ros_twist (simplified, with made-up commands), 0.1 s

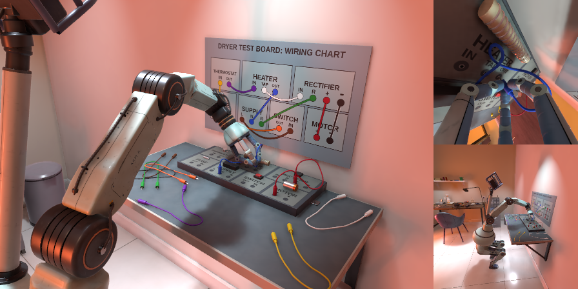R 614 1 59, 11 -67 -73, 20 -71 68, 9, tips 0 -12 145, 12 5 146, -11 5 146. Base. Camera -222 -545 505, 71 61 -36, 66 -76 1

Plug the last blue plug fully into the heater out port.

twist: {linear: {x: 0.001, y: 0.003, z: -0.020}, angular: {x: 0.00, y: 0.00, z: 0.00}}
gripper: {position: 0.000}
thumb: {thumb_x: 0.000, thumb_y: 0.000, thumb_z: 0.000}
index: {index_x: 0.000, index_y: 0.000, index_z: 0.000}
middle: {middle_x: 0.000, middle_y: 0.000, middle_z: 0.000}
cmd_vel: {linear: {x: 0.000, y: 0.000}, angular: {z: 0.00}}
